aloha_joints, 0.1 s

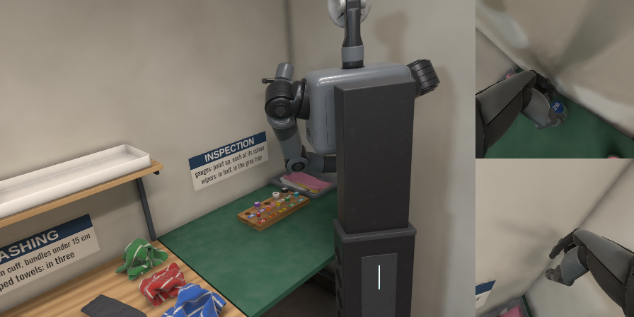R joints 67 0 -52 79 -2 -95 78, 635 155 453, 39 3 -92, 91 -19 37, 11, tips 17 27 124, 25 66 125, 6 43 74, -13 40 67. L joints 29 -3 -81 71 -11 -78 105, 428 -175 51, 3 -12 -99, -98 -20 0, 38, tips 17 -20 124, 26 -74 125, 6 -74 125, -13 -40 67. Torso joints 788. Base. Camera -1007 341 770, 94 4 -34, -1 -99 -13
[0.509, -0.048, -1.407, 1.245, -0.186, -1.353, 1.832, 0.39, 0.017, -0.020, 0.124, 0.026, -0.074, 0.125, 0.006, -0.074, 0.125, -0.013, -0.040, 0.067, 1.176, -0.002, -0.906, 1.377, -0.028, -1.654, 1.363, 0.12, 0.017, 0.027, 0.124, 0.025, 0.066, 0.125, 0.006, 0.043, 0.074, -0.013, 0.040, 0.067, 0.788, 0.000, 0.000, 0.000]

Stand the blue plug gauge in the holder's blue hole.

[0.534, -0.050, -1.442, 1.212, -0.157, -1.330, 1.871, 0.39, 0.017, -0.020, 0.124, 0.026, -0.074, 0.125, 0.006, -0.074, 0.125, -0.013, -0.040, 0.067, 1.175, -0.002, -0.906, 1.377, -0.029, -1.654, 1.364, 0.12, 0.017, 0.026, 0.124, 0.025, 0.066, 0.125, 0.006, 0.043, 0.075, -0.013, 0.040, 0.067, 0.789, 0.000, 0.000, 0.000]
